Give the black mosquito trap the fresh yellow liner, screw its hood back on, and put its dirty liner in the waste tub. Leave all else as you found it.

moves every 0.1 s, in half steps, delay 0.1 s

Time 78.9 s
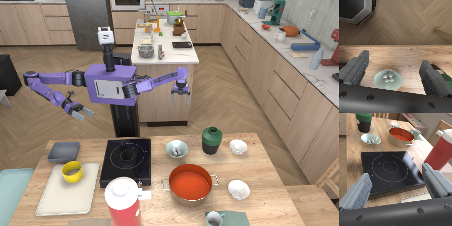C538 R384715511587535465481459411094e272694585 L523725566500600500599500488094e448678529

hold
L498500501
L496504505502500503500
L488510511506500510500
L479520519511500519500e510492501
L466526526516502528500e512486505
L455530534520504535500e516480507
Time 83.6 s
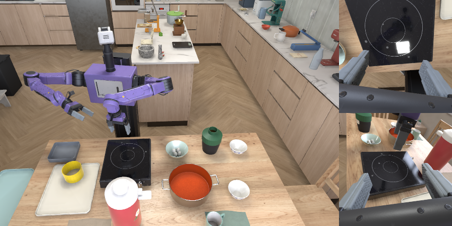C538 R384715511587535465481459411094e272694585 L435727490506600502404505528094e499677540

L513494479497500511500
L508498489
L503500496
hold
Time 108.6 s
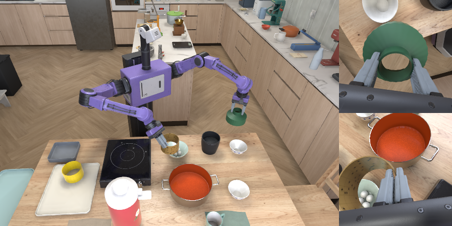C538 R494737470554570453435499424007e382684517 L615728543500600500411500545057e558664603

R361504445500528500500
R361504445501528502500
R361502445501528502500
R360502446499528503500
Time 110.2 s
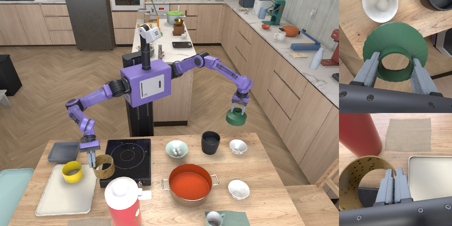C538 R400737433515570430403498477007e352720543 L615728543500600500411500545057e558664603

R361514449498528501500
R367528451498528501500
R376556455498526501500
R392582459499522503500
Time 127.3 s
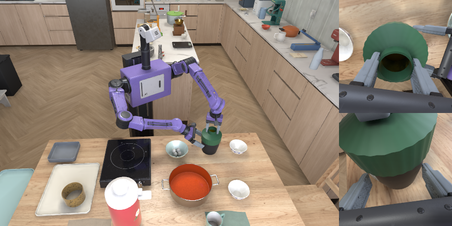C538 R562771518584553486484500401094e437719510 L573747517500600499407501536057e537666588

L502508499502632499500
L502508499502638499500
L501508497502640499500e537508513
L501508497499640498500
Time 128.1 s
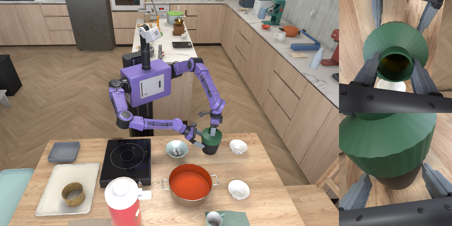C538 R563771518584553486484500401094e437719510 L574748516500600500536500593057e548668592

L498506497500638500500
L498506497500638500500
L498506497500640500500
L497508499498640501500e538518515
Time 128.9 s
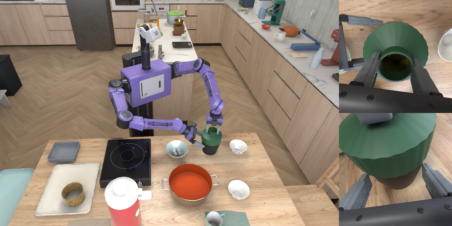C538 R563771518583553486483500401094e437719510 L573748516500600500591500459057e559673596

L496510500500638500500
L496512500498640501500e533526514
R508502502 L496512500498640501500e533528514
L496514500498640501500e534532511
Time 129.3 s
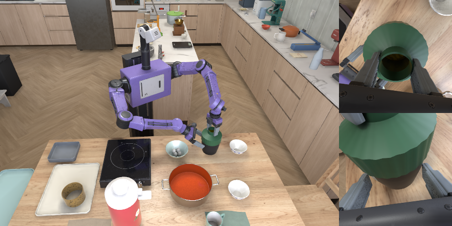C538 R563771518584553486484500401094e437719510 L573748516501600501532500405057e563677598

R510502501 L496516500499640503500e529534511
R512502500502500499500 L496518500499640503500e526534510
L497518502499640503500e525534509
L497520502499640503500e525532511
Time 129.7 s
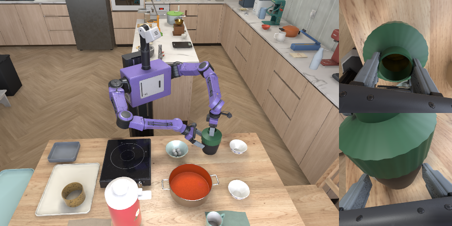C538 R563771518584553486483499401094e438719511 L573748516501600500453501412057e567682599

L497520502501640502500e523536508
L498520501501638502500
L498520501501624502500
L498520501501610502500
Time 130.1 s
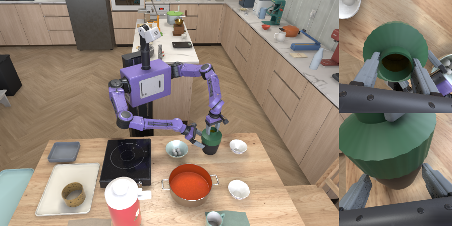C538 R563771518584553486483500401094e438719511 L573748516502600500404501473057e570686600

L498520501501594502500
L498520501501582502500
L498520501501568502500
R509502500 L498518501501554502500
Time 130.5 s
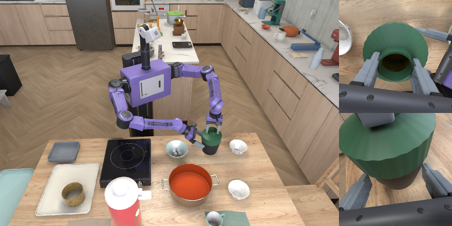C538 R563771518584553486483500401094e438719511 L573748516501600499403501525057e571689600

R501502502 L499512503501534502500e507516501
R493500504 L501504502
R491500505 L501502502503510501500
hold
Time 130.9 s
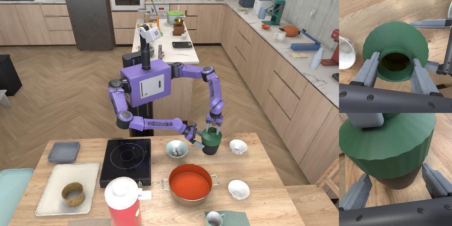C538 R562771518584553485483500402094e437720510 L573749516500600499410500543057e572690601

hold
R497500499 L500500500
hold
hold
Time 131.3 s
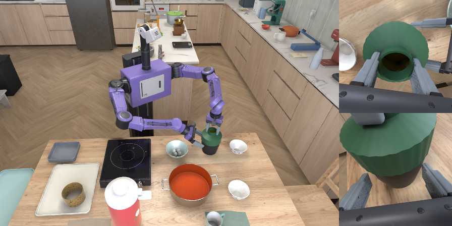C538 R562771518584553486484500401094e436719510 L573749516500600499410500544057e572690601

L501502502502500499537
R501500502
hold
hold
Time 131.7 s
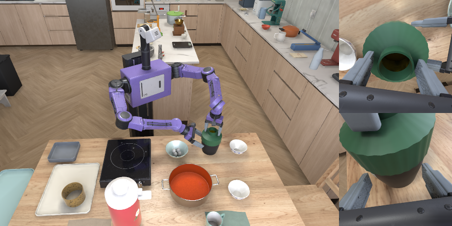C538 R562771518584553486484500401094e436719510 L573749516500600500410500544094e572690600

R496500500 L500494500
R469496501 L498470501
R437486506 L499442503498498501500
R410460507 L493420513490494499500
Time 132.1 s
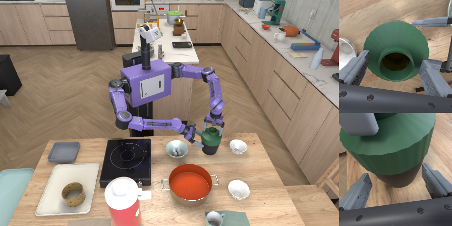C538 R559771518584553486483500401094e432719509 L573747516500600500410500544094e571689601

R396436503500504500500 L486414524482488496500
R389436482501510502500 L482426538474482494500
R383452460504518503500 L482444545468478493500e546472594
R379476439505524504500 L481458547467476494500e544482599
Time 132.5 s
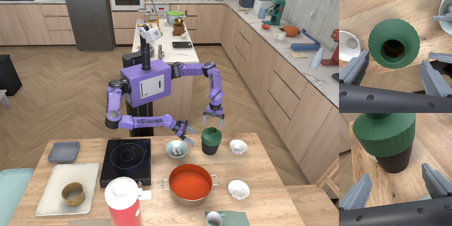C538 R542761517583553483480500402094e414713506 L571733520503599489407507537094e576681612

R378490429506528506500 L478464547464476493500
R377496424506530506500 L478464547467476494500
R376496423506530506500 L476464548466476492500
R375496424505530504500 L477462549467476494500
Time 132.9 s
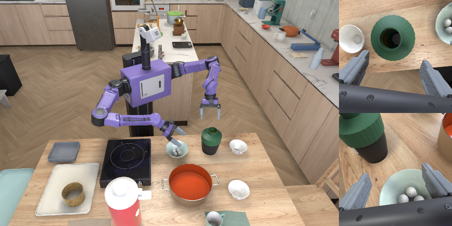C538 R521759506578556472465503406094e395710508 L568727528511595470404517521094e582679629

R374498422505530504500 L478464547467478494500
R374500422506530503500 L481470540472482495500
R375498421507530505500 L485476531477486497500
R376498423507530505500 L492486518487492498500
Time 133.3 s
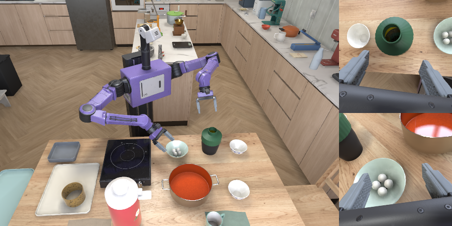C538 R500759493571558461449505414094e377708516 L564721536519587454403524504094e584678641

R375498424506530506500 L498494508495496498500
R373500425506530506500
R373500425505530504500
R372498427505530504500
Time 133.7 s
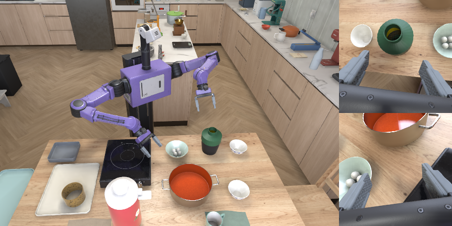C538 R479758480562562452435506424094e363708526 L564720538521585451403524501094e584678642

R371498430505530504500
R370498431506530506500
R371500433506532506500
R371500433506532506500e466502549
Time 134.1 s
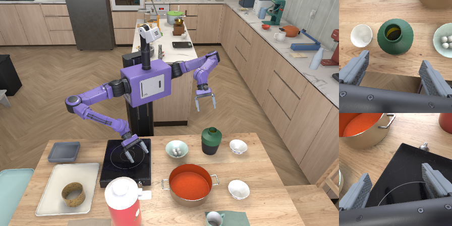C538 R457758468551565444423506437094e354709537 L564720538521585451403524501094e584678642

R370502435506530506500e471498546
R368500436507530505500e475496541
R367500439505530504500e479498540
R367500439505532504500
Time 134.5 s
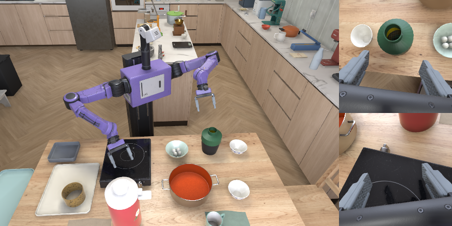C538 R434758457539569438413506452094e349709545 L564720538521585452403524501094e584678642

R367502442505532504500
R367500442506532506500
R365500443506530506500
R365500443506530506500
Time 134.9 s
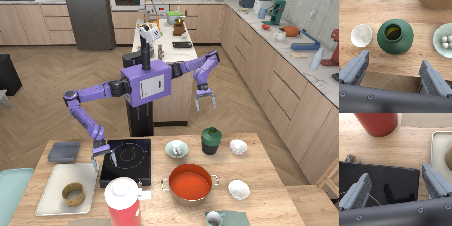C538 R412758447525571435405505469094e347709549 L564720538521585451403525501094e584678642

R365502443505530504500
R366502445505532504500
R366500445505532504500
R366500445506532506500
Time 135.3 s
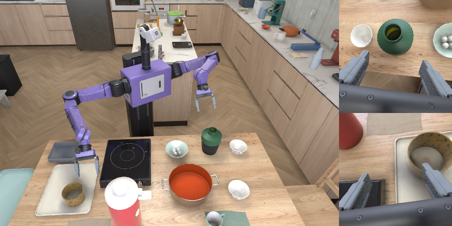C538 R389759437512574434401503486094e347709549 L564720538521585451403525501094e584678642

R369500447506530506500
R387500453505526504500
R410500463504520503500
R446500477502512503500
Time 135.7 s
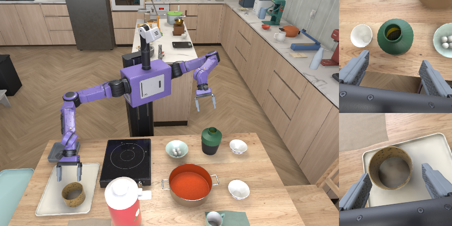C538 R367759428499577436400501503094e349709545 L564720538521585451403525501094e584678642

hold
hold
hold
hold
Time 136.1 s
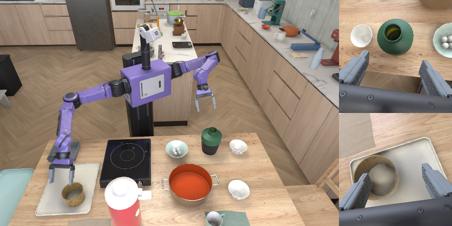C538 R363759426495577436400500507094e350709543 L564720538521585452403525501094e584678642

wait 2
R503498501
hold
R501498502
hold
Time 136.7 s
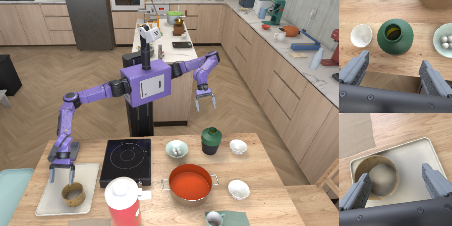C538 R363758426495577436400500507094e350709543 L564720538521585452403525501094e584678642

hold
R499520487499500498460
R500540475499500498460
R499556469500500500460
R497560474500500500475
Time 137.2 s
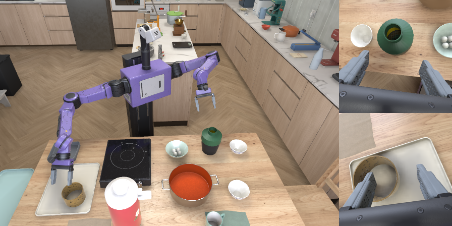C538 R363762424496577436400500507052e352709540 L564720538521585451403525501094e584678642

R497554486
R498546497
R500528500
hold
